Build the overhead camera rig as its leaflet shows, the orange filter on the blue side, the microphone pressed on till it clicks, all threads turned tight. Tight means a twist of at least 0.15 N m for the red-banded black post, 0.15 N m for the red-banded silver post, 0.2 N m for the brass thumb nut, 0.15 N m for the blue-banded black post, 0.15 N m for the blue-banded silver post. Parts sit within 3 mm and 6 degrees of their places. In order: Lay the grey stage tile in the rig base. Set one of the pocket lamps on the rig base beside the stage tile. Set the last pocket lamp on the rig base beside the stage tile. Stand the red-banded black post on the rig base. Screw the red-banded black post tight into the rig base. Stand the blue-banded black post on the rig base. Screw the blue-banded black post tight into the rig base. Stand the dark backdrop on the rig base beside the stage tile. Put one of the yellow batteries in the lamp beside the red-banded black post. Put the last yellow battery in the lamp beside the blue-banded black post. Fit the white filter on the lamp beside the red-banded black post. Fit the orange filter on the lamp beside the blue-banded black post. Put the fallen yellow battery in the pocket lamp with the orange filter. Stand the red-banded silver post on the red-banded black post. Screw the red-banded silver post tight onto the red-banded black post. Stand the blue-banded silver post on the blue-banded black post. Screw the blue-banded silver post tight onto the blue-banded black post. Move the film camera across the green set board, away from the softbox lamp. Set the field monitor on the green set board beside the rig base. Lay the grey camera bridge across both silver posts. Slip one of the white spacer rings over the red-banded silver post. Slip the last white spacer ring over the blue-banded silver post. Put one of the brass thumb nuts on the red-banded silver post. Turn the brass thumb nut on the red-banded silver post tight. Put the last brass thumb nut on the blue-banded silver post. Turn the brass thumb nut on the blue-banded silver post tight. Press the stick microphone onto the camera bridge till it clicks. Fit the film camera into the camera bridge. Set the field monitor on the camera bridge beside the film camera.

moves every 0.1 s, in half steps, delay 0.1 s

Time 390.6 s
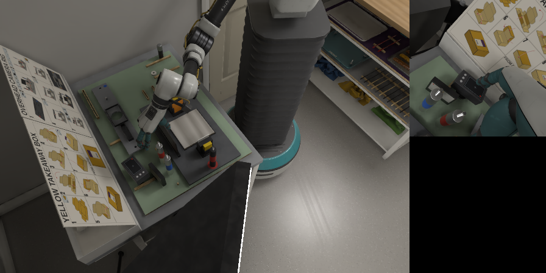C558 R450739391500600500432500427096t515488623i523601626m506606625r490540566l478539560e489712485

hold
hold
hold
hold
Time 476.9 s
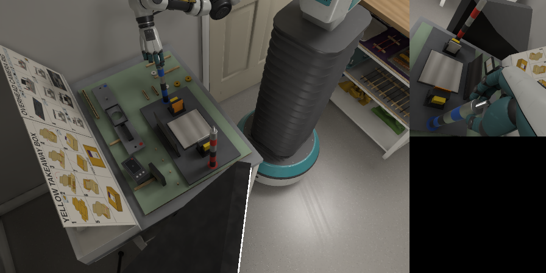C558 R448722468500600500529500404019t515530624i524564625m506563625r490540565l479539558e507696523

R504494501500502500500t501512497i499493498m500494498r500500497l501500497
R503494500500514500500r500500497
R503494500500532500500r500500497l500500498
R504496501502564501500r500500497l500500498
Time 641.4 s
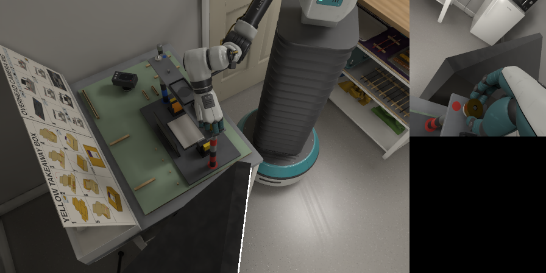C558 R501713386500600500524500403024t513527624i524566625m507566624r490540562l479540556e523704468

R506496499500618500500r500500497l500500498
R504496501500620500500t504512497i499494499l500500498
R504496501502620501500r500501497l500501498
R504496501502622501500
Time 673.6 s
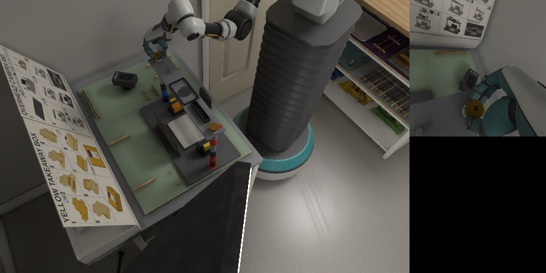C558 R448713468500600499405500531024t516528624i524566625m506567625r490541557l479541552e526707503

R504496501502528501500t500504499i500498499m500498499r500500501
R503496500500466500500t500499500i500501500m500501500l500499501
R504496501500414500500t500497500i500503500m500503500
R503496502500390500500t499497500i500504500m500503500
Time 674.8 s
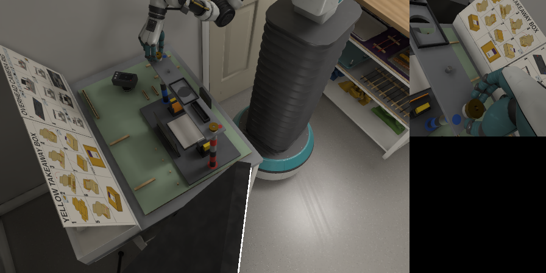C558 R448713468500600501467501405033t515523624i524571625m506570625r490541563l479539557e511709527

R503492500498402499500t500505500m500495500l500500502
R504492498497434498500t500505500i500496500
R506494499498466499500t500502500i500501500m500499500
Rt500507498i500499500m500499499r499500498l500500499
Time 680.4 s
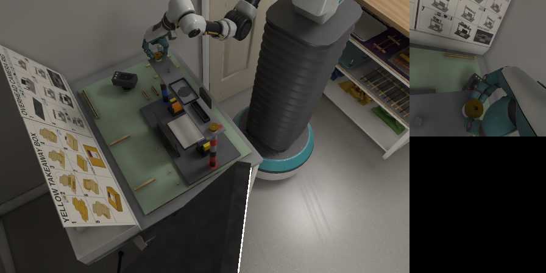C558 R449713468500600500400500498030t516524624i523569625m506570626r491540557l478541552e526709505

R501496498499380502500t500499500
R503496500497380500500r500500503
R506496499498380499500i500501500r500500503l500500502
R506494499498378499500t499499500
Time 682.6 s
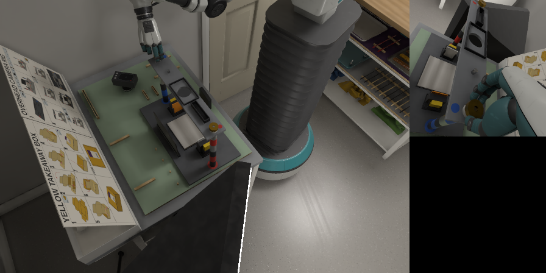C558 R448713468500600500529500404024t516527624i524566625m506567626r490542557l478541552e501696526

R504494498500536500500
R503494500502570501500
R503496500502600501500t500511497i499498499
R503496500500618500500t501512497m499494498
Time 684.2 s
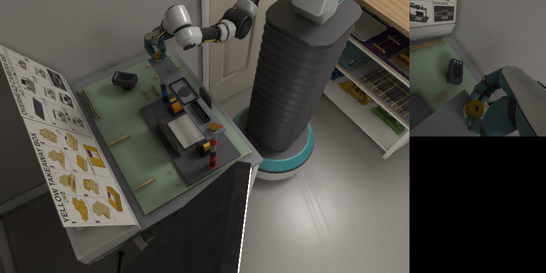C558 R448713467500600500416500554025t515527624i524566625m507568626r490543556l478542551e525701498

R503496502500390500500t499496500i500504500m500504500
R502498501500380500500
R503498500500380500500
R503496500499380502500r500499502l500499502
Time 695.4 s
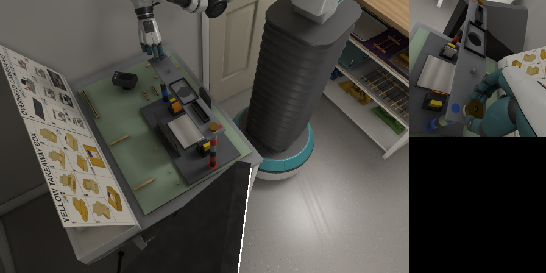C558 R449713468500600500524500403024t516527624i523566624m506567624r490540561l479540556e502697526

R503496500500606500500l500500498
R504498498500620500500t500513497i499496499m500494498r500501497l500501498
R501498498500620500500i499495499m500493498l500501498
R501498498500618500500t501512497
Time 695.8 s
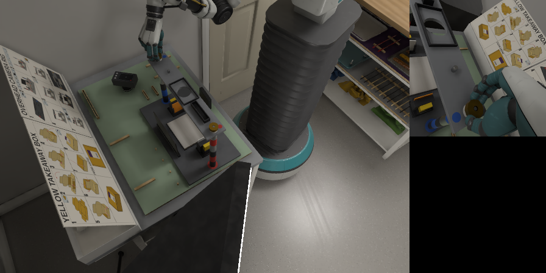C558 R449713468500600500461500408024t515528624i523566625m506567625r490540558l479540553e510709528

R503498500502618501500r500501499l500501499
R502498501503620500500
R502498501503620500500
R502498501503622500500t501513497i500496499r499502499
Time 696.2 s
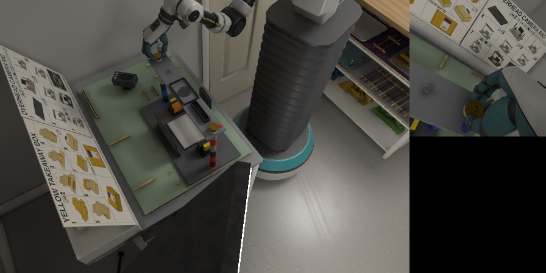C558 R449713467500600499406500465023t515528624i523565625m506567625r490542556l478541551e523712513

R504496501503618500500
R504496501503604500500
R503496502502576501500t501509498i499497499m500495499
R503496502502514501500t500502500i500499500m500498500r500499500
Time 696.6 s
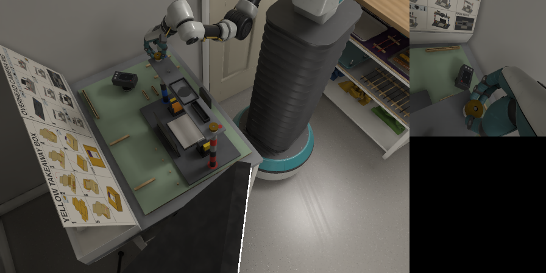C558 R448713468500600500409500542023t516528624i524565625m506567625r490543556l478541551e526704500

R504496501500454500500t500498500i500501500m500501500
R503498502498408499500t500497500i500503500m500503500
R503498502500388500500t499497500i500503500m500504500
R503496502499380502500
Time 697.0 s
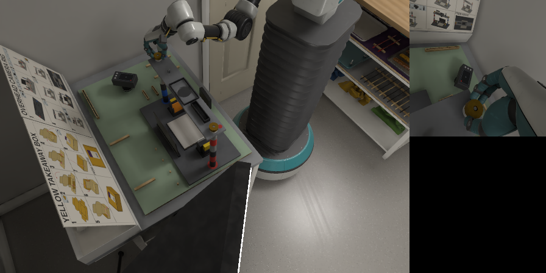C558 R448713468501600500403501526028t516525625i524567625m507569625r490542556l478541551e526706503

R504496498499378502500i500501500m500500499
R502494497499380502500
R504496498500382500500t500499500r500499502l500499502
R503494500498382499500t499499500i500501500m500500501r500499506l500499503
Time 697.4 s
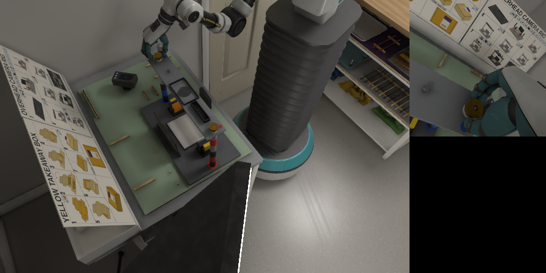C558 R448713468500600501416500446031t516524625i524569625m507570625r490542556l478541551e520713517

R504494501498380499500m500501501
R504494501498380499500l501498503
R504494501498382499500t500506500i500496500m500495500r500499505l501499506
R503494500497410498500l501499505
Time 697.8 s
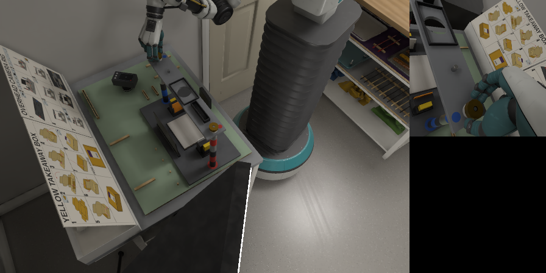C558 R449713468499600501482501402033t515523625i524570625m507571625r490541562l478540555e507706528

R503494500497444498500i500496500
R504496501498488499500t500505498i499500500m500499499
R504496501499524502500t499511497i499498499m500497498r500501498l500500498
R503496500502568501500t499513496i499497499m500496498r500500497l501500497
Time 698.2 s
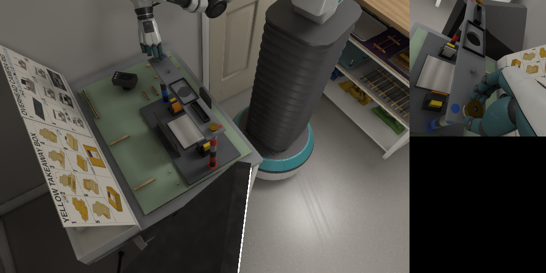C558 R448713468501600500524500403026t516526625i524566625m507567626r490540566l479539560e502697526

R503496500500600500500t500510497i500497499r500500497
R504496498500618500500t500508498r500500497l501501497
R504496498500620500500t500510498i500496499m499494498r500500497
R501496498500620500500t501511497r500500497l500500498
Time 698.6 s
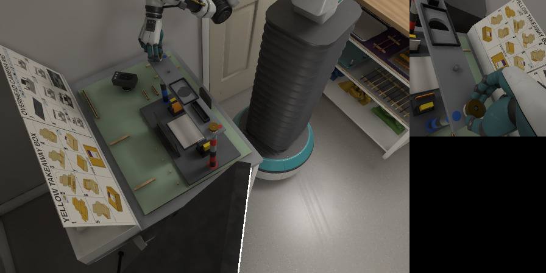C558 R449713468500600500466500406024t515528624i524566625m507568625r490540562l479539556e509708528

R501496498502618501500t502512497i499496499m499493498r500500497l500500498
R502496501502618501500l500500498
R502496501503620500500t502513497r500501497l500501498
R502496501503620500500
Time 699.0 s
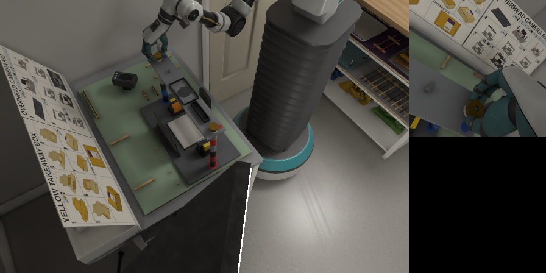C558 R449713467500600499408500461024t514528624i524566625m506568625r490540559l479540553e522713514

R503496502503620500500
R503494500502608501500t506512497i499495499r500501499l500501499
R503494500502586501500t506510498m500496499
R503494500502528501500t503504500i500498500m500498500
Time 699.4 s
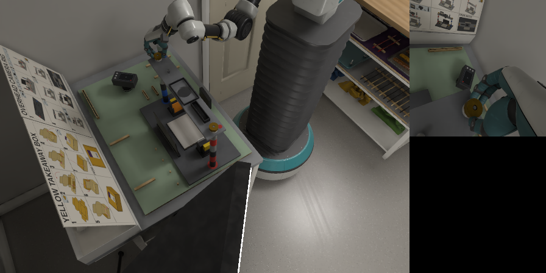C558 R449713468500600499405501531023t510529624i524567625m506566625r490541557l479540552e526705501

R503496500501466498500t502499500i500501500m500501500r500499500l500499501
R503496500501416498500t503497500i500503500m500503500
R503496500500390500500t502497500i500504500
R503496500499380502500t501498500i500502500
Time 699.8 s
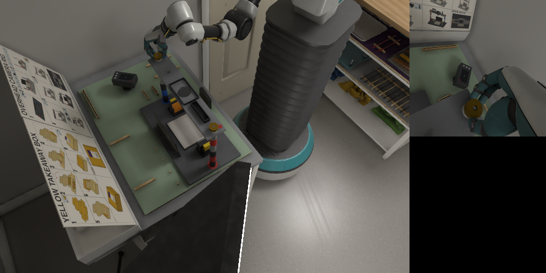C558 R448713468500600500405500530027t510526624i524568625m506568625r490541557l478540552e526706502

R503496502500378500500t501498500r500500502l501500502
R503496500500380500500t503498500m500501500r500499503l501498503
R503496500500382500500r500499503
R504496501498382499500l501499502
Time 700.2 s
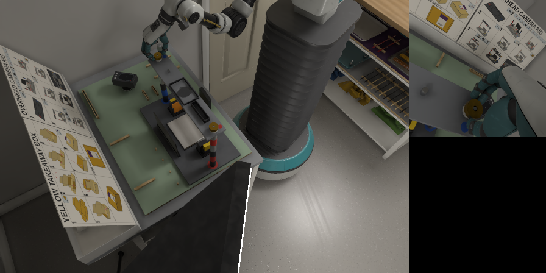C558 R448713468500600501414500450031t512524624i524570625m506570625r490540559l479540554e520712516

R504496501498380499500t501500500r499501504l500500502
R504496501498378499500t501500500r499501504
R504496501498380499500t501503500i500497500m500496500r500500505l500501504
R504494501498404499500t501504500i500496500m500495500r500500503
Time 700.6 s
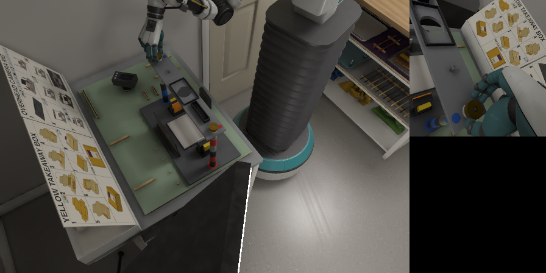C558 R448713468499600501478501402032t514523624i524570625m506571625r490540563l479539557e508706528

R503494500497434498500i500496500
R504494501498466499500t501500500i499500500m500499499
Rt500505499i499499500m500498499r500500499l500500499
R504496501500498500500t500510498i499497499m500496498r500500497l500500497
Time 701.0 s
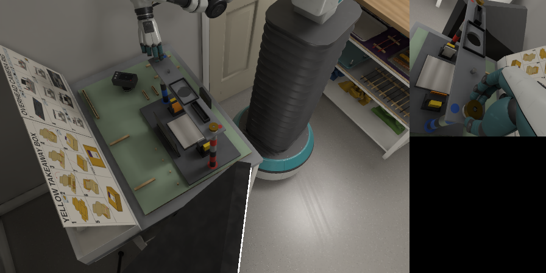C558 R448713468500600500528500404027t516525624i524566625m506567625r490540566l479539560e502697526

Rt500512497i500495499m500494498l501500497
Rr500500497
Rt500511497i500495499m500493498r500500497l501501498
Rl501500498
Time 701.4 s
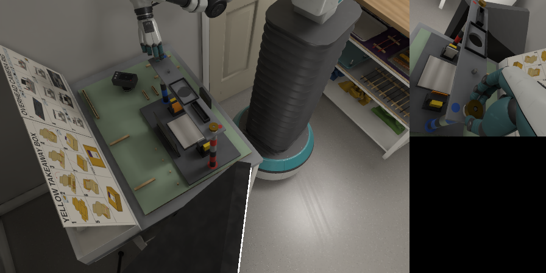C558 R449713468500600500529500404024t516527624i524565625m506566625r490540562l479540556e502696526

R503498500r500500497l500500498
Rl500500498
Rt500512497r500501497l500500498
hold
Rr500501498l500501498
hold
Rt501518495i499493498m500491497r500501499
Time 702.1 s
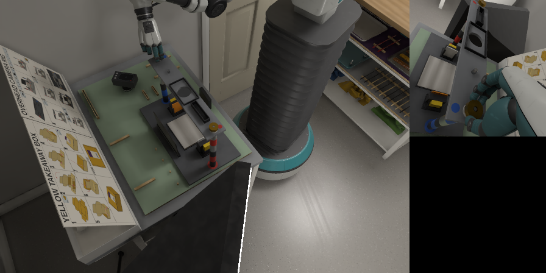C558 R448713468500600500528500404023t516527624i524564625m506566625r490541557l478541552e502696526

Rt502529490i498488496m499486494r499502500l500501500
R503496500500506500500t503532488i498486496m499484494r499502499
R503496500500520500500i498486495m499484493
R503496500500532500500t503532487m500483493l500500499
R503498500500540500500
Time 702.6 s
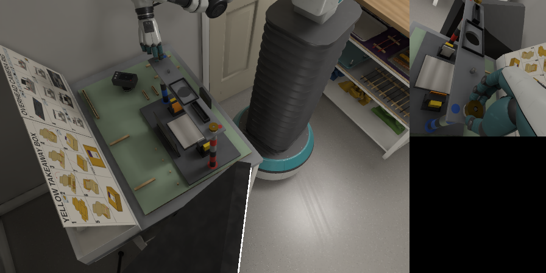C558 R449713468500600500521500402021t515528624i524563625m506565625r490543556l478542551e502697526

R503498500500542500500t505532487
R503498500500542500500
R500498500500538500500t509532487i497488496
R500498500502528501500
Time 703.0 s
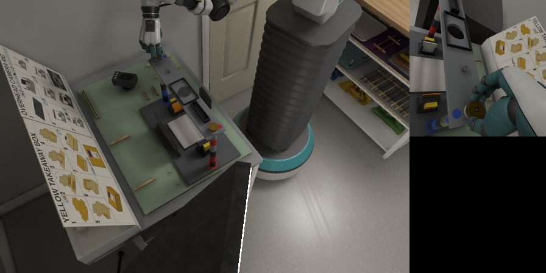C558 R449713468500600499494499400021t510528624i524562624m507567625r490543556l478542551e505703529

R500498500502520501500t512532487m498481492
R500498500500516500500
R499498502500516500500t513532487
R499498502500516500500
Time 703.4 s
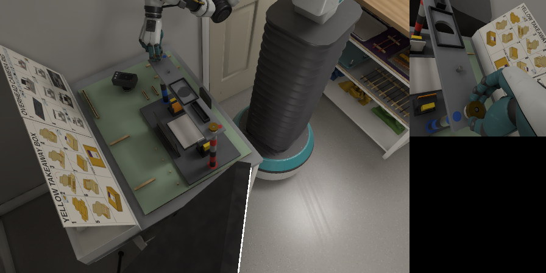C558 R449713468500600499481499402021t510528624i524562624m507567625r490543556l478542551e507706529

R500498500502516501500
R500498500502516501500t513533487
R499498502502516501500
R499498502500516500500t514533486
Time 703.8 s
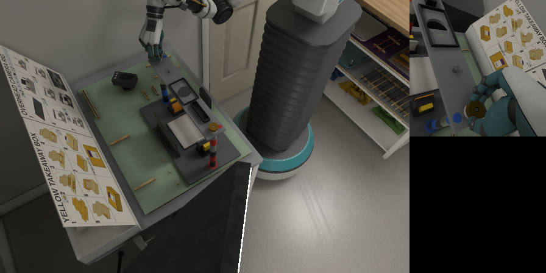C558 R449713468500600500472500404021t511528624i524562624m507567625r490543556l478542551e508707529

R499498502500516500500
R499498502500518500500
R499498502502518501500
R503496500500496500500t514533486m498480491
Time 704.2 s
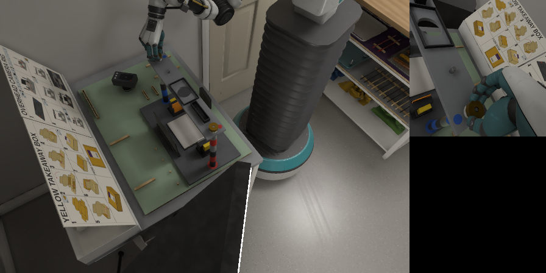C558 R449713467500600499463499407022t512528624i524562624m507567625r490543556l478542551e509708529

hold
hold
hold
hold
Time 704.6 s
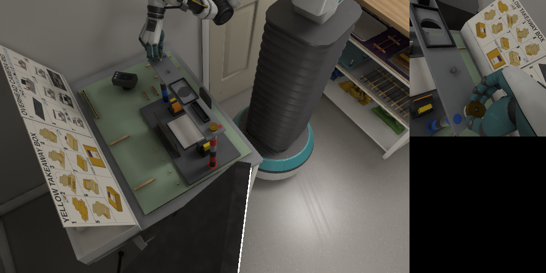C558 R449713467500600499467499405022t515528624i524562625m505566625r490543556l478542551e509708529

Rt507518495i499494498m500490497
Rt499500500i500501500m500499500
Rt500498500i500502500m500502500
Rt500496500i500504500m500504500
Rt501493499i500509500m500508499r500499502l500499501
R503498500500500500500t501493500i499510501m500506500r500500504l501497503
